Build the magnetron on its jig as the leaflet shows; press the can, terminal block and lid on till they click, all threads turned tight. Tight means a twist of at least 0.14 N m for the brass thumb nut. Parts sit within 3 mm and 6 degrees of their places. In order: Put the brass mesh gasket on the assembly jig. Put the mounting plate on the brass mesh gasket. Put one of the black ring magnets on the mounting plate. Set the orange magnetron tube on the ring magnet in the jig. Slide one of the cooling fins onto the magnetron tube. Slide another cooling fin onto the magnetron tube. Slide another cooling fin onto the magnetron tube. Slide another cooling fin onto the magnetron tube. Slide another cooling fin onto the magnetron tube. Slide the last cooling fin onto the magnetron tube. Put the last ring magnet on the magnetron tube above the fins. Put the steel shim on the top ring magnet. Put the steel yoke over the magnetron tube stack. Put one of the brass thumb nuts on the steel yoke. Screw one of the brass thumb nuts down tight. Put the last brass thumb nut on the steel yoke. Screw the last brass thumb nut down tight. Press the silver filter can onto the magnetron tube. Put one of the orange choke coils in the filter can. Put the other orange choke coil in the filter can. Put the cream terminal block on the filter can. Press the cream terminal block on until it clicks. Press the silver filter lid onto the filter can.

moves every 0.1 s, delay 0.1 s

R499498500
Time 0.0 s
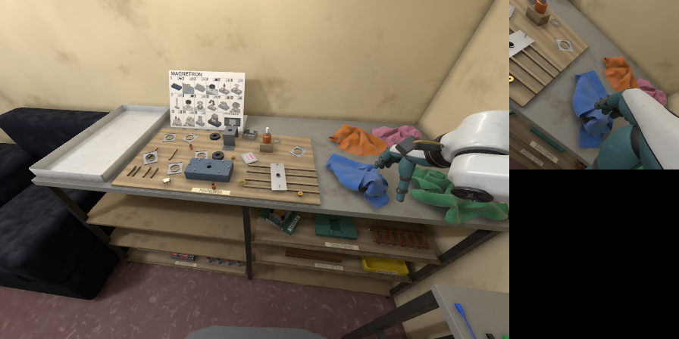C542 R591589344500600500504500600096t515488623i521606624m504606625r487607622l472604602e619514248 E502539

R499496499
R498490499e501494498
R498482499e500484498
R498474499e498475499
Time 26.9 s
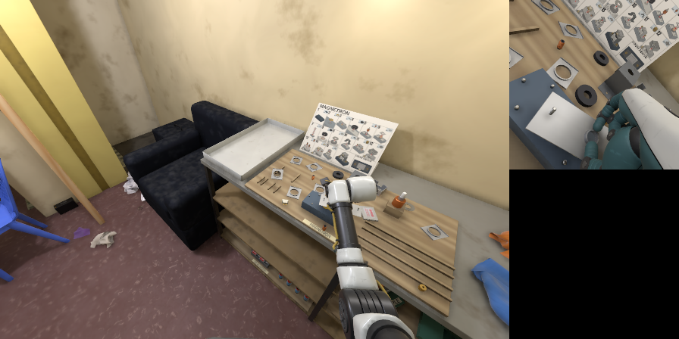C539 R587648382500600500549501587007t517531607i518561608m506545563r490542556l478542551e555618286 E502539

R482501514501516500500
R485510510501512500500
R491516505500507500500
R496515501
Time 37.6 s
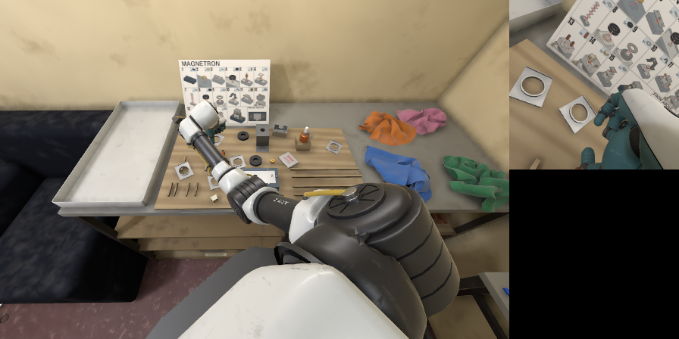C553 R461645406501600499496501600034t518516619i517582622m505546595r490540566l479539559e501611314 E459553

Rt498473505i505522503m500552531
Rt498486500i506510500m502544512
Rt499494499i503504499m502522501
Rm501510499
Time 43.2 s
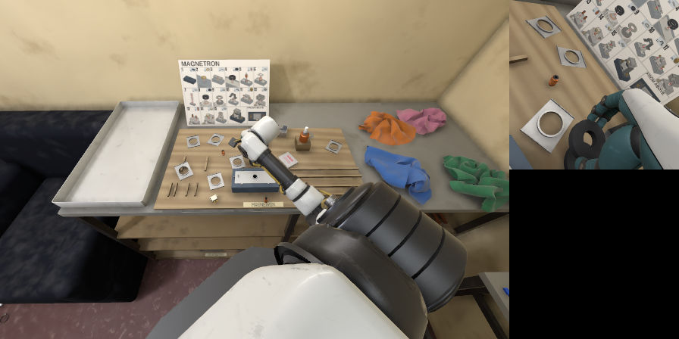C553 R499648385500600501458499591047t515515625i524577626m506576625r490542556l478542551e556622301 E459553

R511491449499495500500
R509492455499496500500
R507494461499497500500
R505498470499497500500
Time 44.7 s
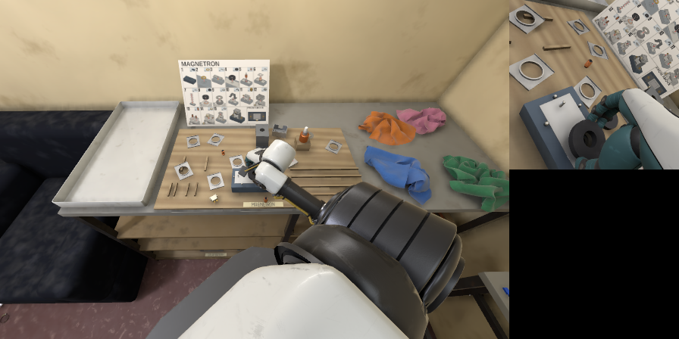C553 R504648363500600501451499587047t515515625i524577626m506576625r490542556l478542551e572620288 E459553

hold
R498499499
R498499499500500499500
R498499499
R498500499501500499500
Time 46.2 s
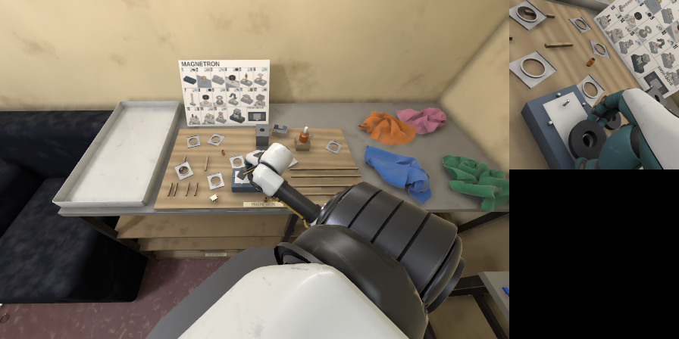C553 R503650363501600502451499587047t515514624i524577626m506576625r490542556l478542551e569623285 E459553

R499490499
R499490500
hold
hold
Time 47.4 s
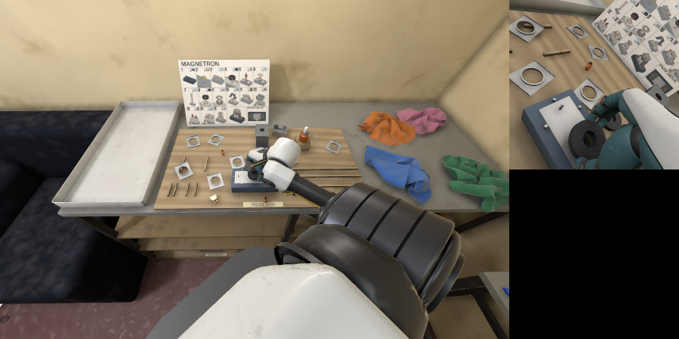C553 R504647362490599495452499587047t515514624i524577626m506576625r490542556l478542551e582612293 E459553

hold
hold
hold
hold
R499499500501500499500
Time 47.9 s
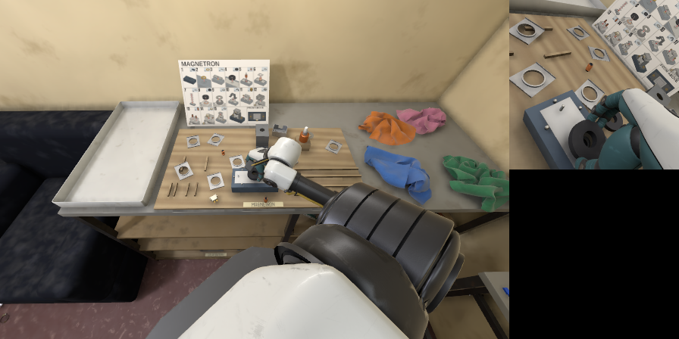C553 R504647363490599495452499587047t515514624i524577626m506576625r490542556l478542551e583612293 E459553

hold
R498499500501500499500
hold
R499499499501500499500
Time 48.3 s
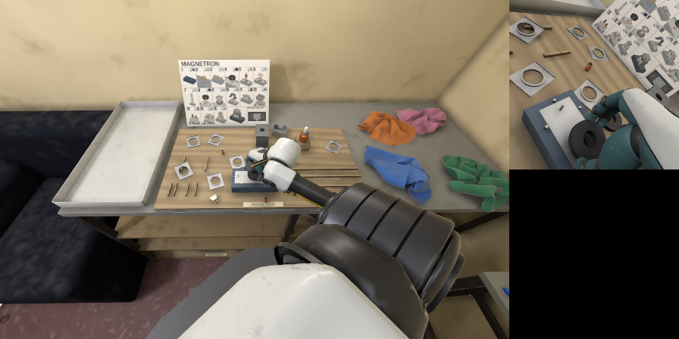C553 R504647363491599496451499587047t515514624i524577626m506576625r490542556l478542551e581613292 E459553

R499498499501500498500
hold
hold
R498499500500500499500
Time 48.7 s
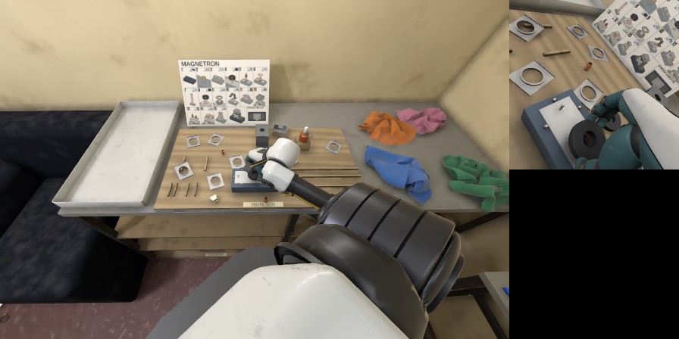C553 R504647363492600497451499587047t515514624i524577626m506576625r490542556l478542551e580614292 E459553

hold
R499499499501500498500t502519497r500501499
R499499499
hold
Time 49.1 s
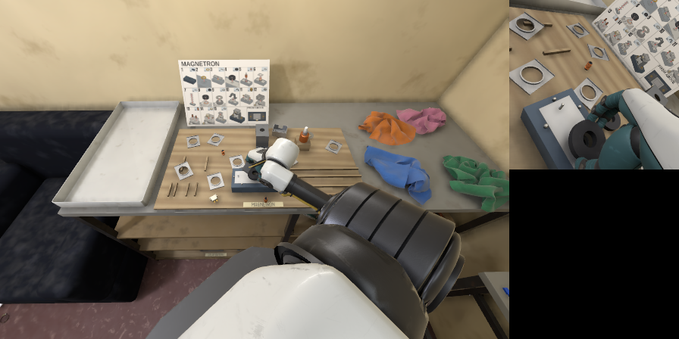C553 R504648363494600498451499587047t516514624i524577626m506576625r490543556l478542551e578616291 E459553

R498499500501500499500
hold
R498498499501500499500
hold
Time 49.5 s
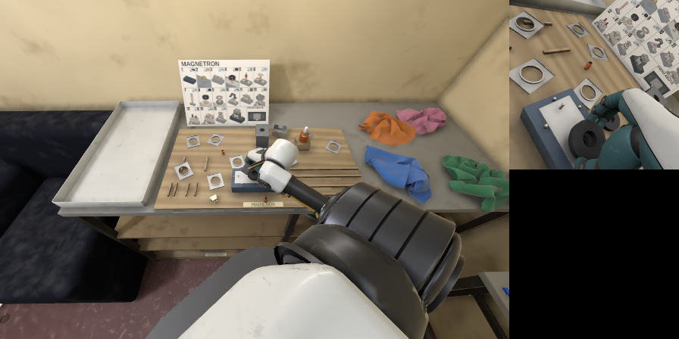C553 R504648363495600499451499587047t516514624i524577626m506576625r490543555l478542551e577617290 E459553

R498499499500500499500
R499499500500500498500
R499499500501500498500
hold
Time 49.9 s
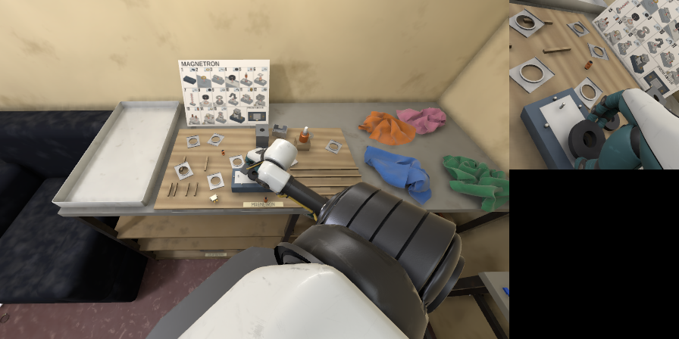C553 R504648363497600499451499587047t516514624i524577626m506576625r490543555l478542551e575618289 E459553

R498499499
R498500499
R499503499500500499500
R499506499
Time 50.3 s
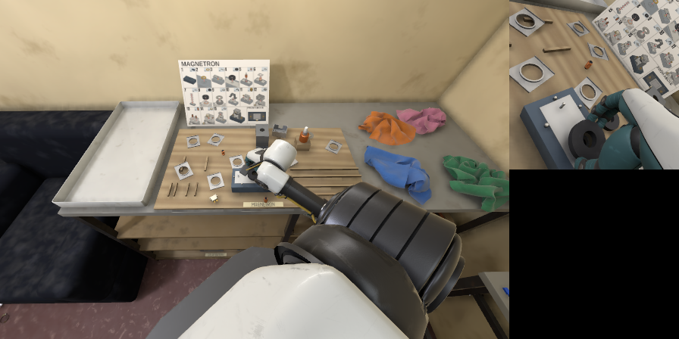C553 R504648363497600500451499587047t516514624i524577626m506576625r490543555l478542551e574619288 E459553

R499507500
R498505500
R498503500
hold
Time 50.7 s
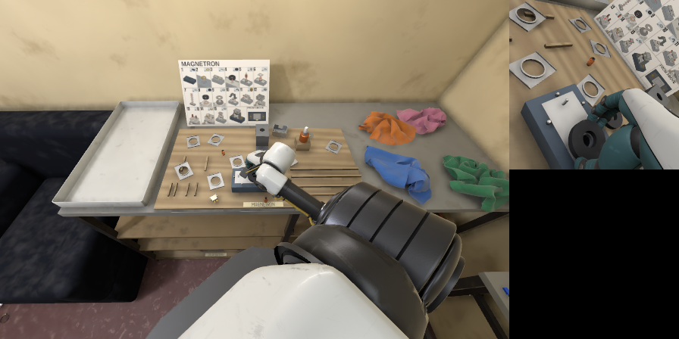C553 R504651363498600500451499587047t516514624i524577626m506576625r490543555l478542551e572621287 E459553

hold
Rt501514498i499493499m500494498
Rt500505500i500498500m500498500
Rt500499500i500501500m500501500
Rt500497500i500503500m500503500
Rt500495500i500505500m500505500
Rt500492500i500510500m500511500r500499504l500498504
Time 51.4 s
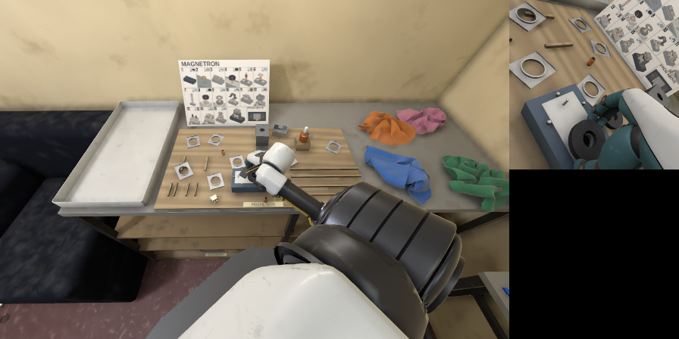C553 R504651363498600500451499587053t516511625i524579626m506579625r490543555l478542551e572621287 E459553

Rt499495500i500510500m500508500l500499503
Rt499498500i499508499r500498507l501498506
Ri500501500r500499503l501500503
Rt500501500i500498500l500500503
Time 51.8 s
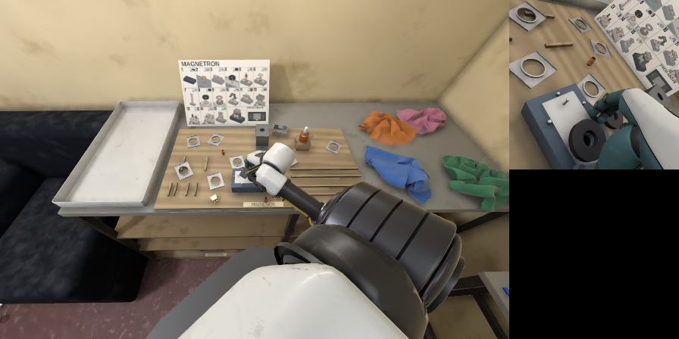C553 R504651363498600500451499587067t515506625i524589625m506587625r490541562l478540556e572621287 E459553

Rm500499500r500500502l500500502
hold
Ri500499500
Rr500500502l501500501
R499498499r500500502
R499495499
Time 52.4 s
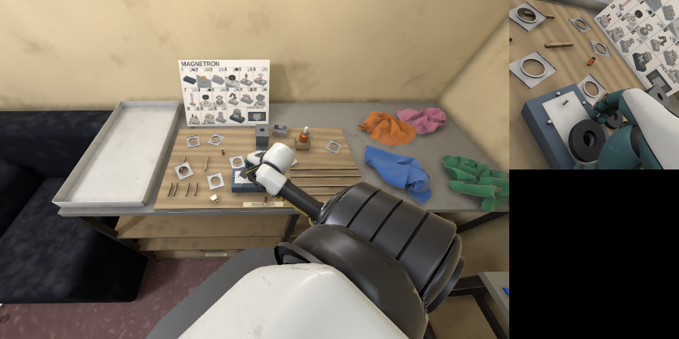C553 R504651363498600500451499587064t515507625i524586626m506586625r490541565l479540559e572621287 E459553

R500490500r500500501l500499501
R500483501500501500500
R505480506500505500500
R513481513500511500500
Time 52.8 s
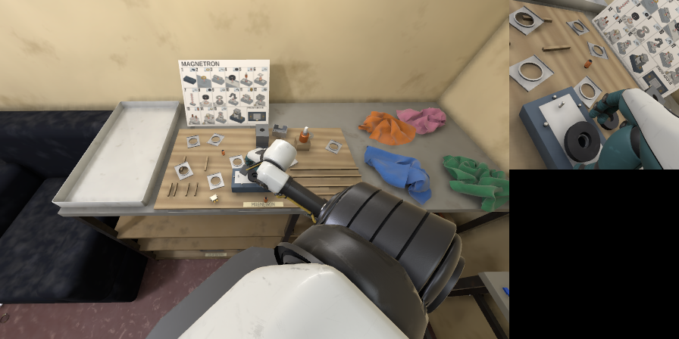C553 R505646364498600500454499589064t515507625i524586626m506586625r490540566l479539560e576618291 E459553

R520485519500516500500
R524487522500518500500
R525488524500519499500
R525488524500520499500
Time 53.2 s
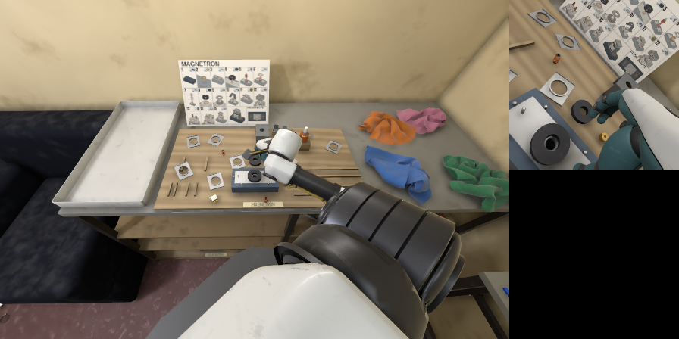C553 R514641372498600500475499597064t515507625i524586626m506586625r490540566l479539560e585606300 E459553

R525488524500520499500
R525488524500520499500
R525488524500520499500
R525488524500520500500
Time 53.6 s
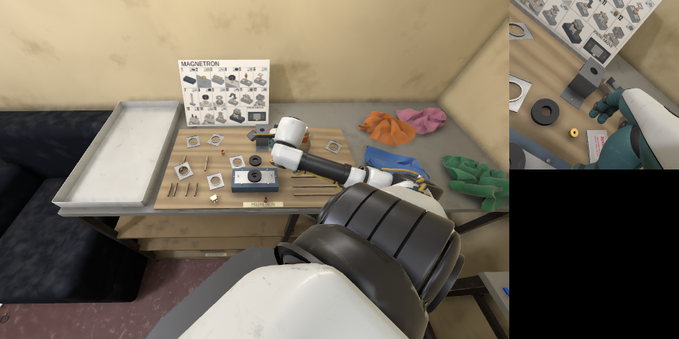C553 R525636382499600500503500600064t515507625i524586626m506586625r490540566l479539560e591594309 E459553

R525488523500519500500
R525488524500520499500
R525487524500520499500
R524488524500520500500
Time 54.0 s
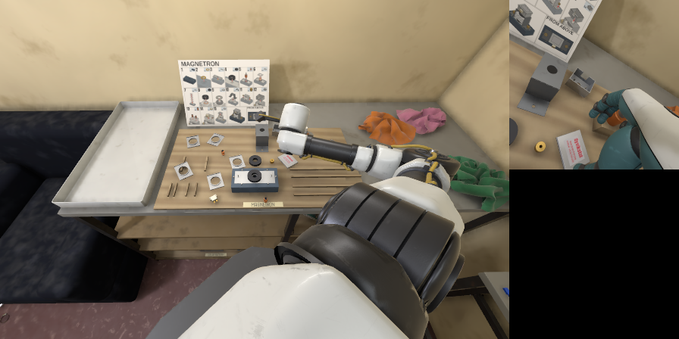C553 R535632391499600500530500595064t515507625i524586626m506586625r490540566l479539560e592585316 E459553

R525487524500520499500
R525488524500520499500
R526488524500520499500
R526488523500519499500
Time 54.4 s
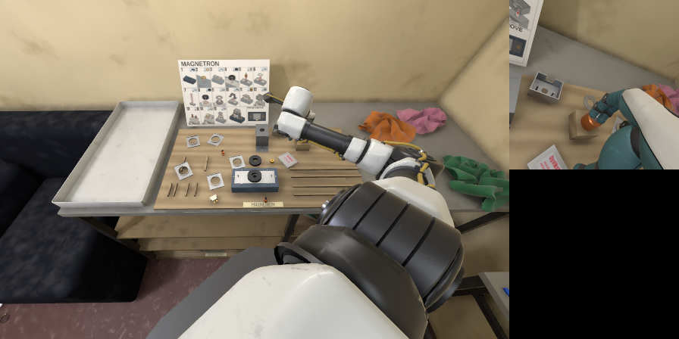C553 R546628401499600500555500584064t515507625i524586626m506586625r490540566l479539560e586588319 E459553

R525488523500519499500
R524488522500518500500
R520495518500516500500
R516505514501513499500
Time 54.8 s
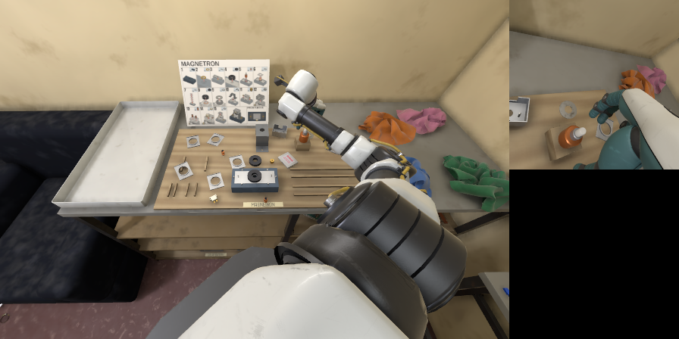C553 R556624410499600500573501568064t515507625i524586626m506586625r490540566l479539560e578593323 E459553

R509514508501508499500
R504516503
R501511500
R500505499
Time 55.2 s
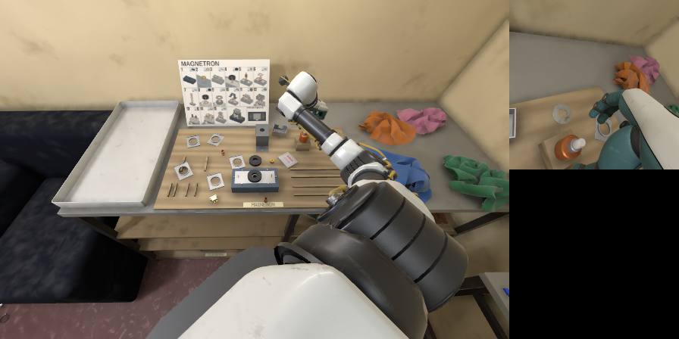C553 R558630412500600500578500562064t515507625i524586626m506586625r490540566l479539560e573598323 E459553

R499500499500500500500
hold
hold
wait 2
R500498498
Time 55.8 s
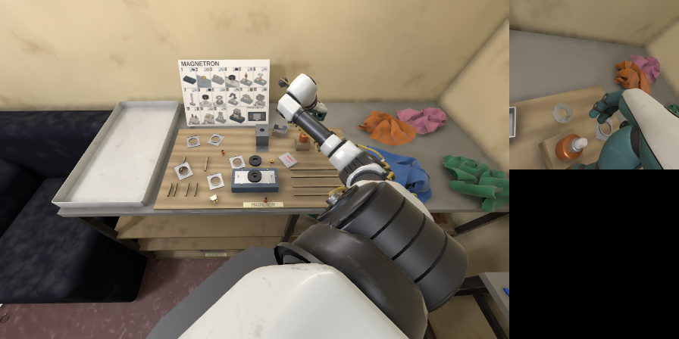C553 R558631412500600500578500562064t515507625i524586626m506586625r490540566l479539560e572598323 E459553

hold
hold
hold
R499508499t500504500i500495500m500495500
R499519498
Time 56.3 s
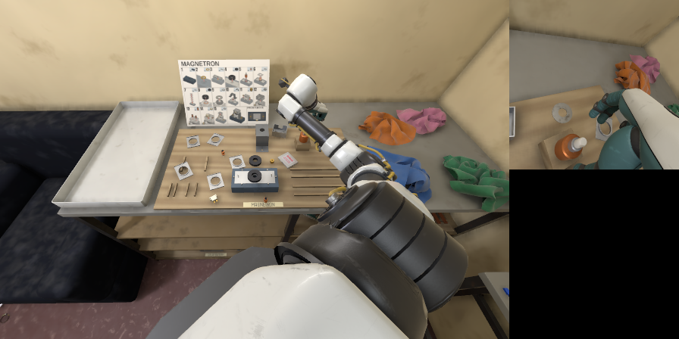C553 R558631412500600500578500562064t515507625i524586626m506586625r490540566l479539560e572598323 E459553

R499528498t500504500i500495500m500495500
R500529499t500499500i500500499m500499500
R500527499t500505500i500498500m500497500l500500499
R500522499t500503500i500499500m500499500l501500500
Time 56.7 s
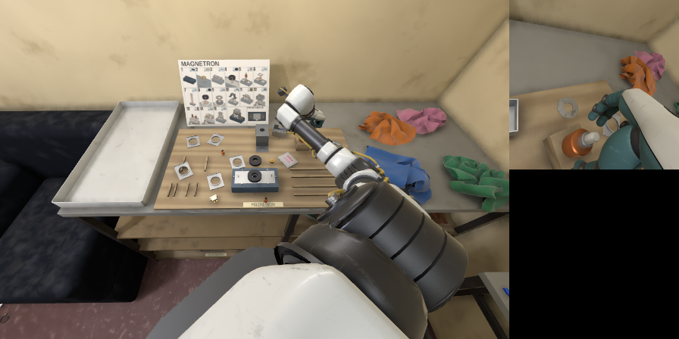C553 R558642412500600500578500562056t515510625i524581625m506581625r490540566l479539560e569604320 E459553

R500515499t500506499i500496500m500497499l500500499
R499510498t500501500i500499500m500501500l501500500
R499504499t500499500m500501500
Ri500502500
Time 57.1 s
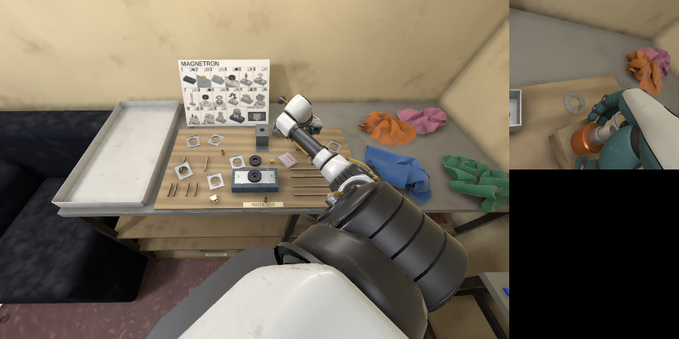C553 R558648412500600500578500563049t515515624i524579625m506579625r490540566l479539559e567606319 E459553

Ri500501500
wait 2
Rt500505500i500495500m500495500
hold
Rt500505500i500495500m500495500
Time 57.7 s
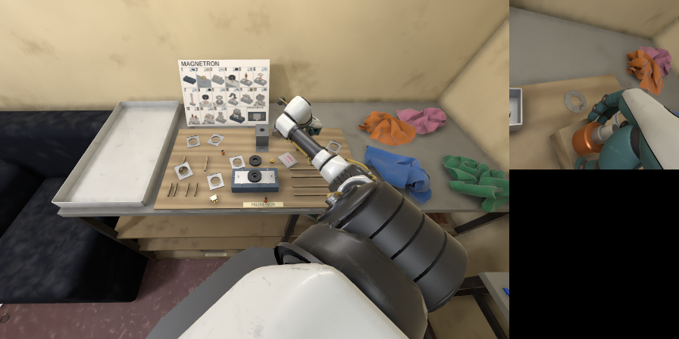C553 R558649412500600500578500562048t515515624i524578625m506578625r490540566l479539559e567606319 E459553

Rt500504500i500495500m500495500
Rt500504500i500495500m500495500
Rt500504500i500495500m500495500
Rt500504500i500495500m500495500
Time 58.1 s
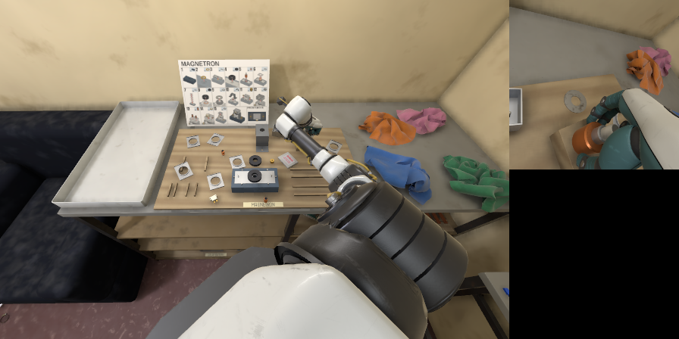C553 R558649412500600500578500562037t515520625i524572625m506572625r490540566l479539559e567606319 E459553

Rt499500500i500495500m500495500
Rt500504499i500499499m500498499
Rt501511498i499497499m500497498r500500498l500501498
Rt501518496i499494498m500494497r500500497l500500497
Rt501518496i499493499m500493498
